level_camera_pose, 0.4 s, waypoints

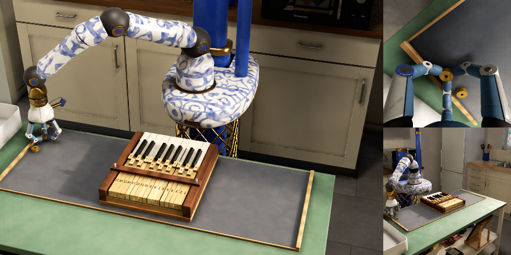R -514 1181 1713, 0 100 1, 23 1 -97, 20, tips 0 -19 132, 15 9 131, -16 9 131. Base. Camera 1197, 0 55 83, 100 -1 0
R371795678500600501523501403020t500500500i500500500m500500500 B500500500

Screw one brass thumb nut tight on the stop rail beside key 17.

R372790678500600501523501403006t500503498i496498498m504498497
